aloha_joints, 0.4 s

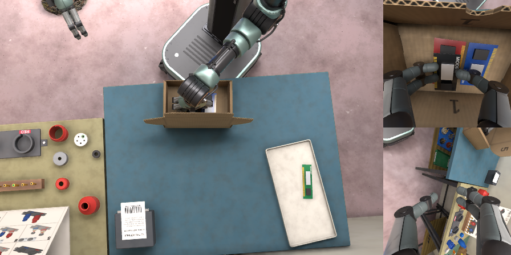R joints 2 22 113 54 -89 -51, 471 -195 1033, 26 55 -79, 33 72 61, 36, tips 0 -27 146, 12 26 146, -12 25 146. L joints -3 -4 101 -2 -98 -50, 400 210 878, 0 -3 -100, -66 75 -2, 29, tips 0 24 130, 12 -22 131, -12 -23 131. Torso joints 871. Base. Camera 604 388 2161, -11 -10 -99, -66 75 0
[-0.054, -0.069, 1.762, -0.039, -1.709, -0.865, 0.23, 0.000, 0.024, 0.130, 0.012, -0.022, 0.131, -0.012, -0.023, 0.131, 0.027, 0.388, 1.966, 0.949, -1.554, -0.882, 0.28, 0.000, -0.027, 0.146, 0.012, 0.026, 0.146, -0.012, 0.025, 0.146, 0.871, 0.000, 0.000, 0.000]

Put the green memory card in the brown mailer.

[-0.053, -0.070, 1.860, -0.041, -1.808, -0.869, 0.20, 0.000, 0.022, 0.130, 0.012, -0.020, 0.131, -0.012, -0.021, 0.131, 0.026, 0.388, 1.966, 0.950, -1.554, -0.882, 0.28, 0.000, -0.028, 0.145, 0.012, 0.025, 0.146, -0.012, 0.026, 0.146, 0.872, 0.000, 0.000, 0.000]
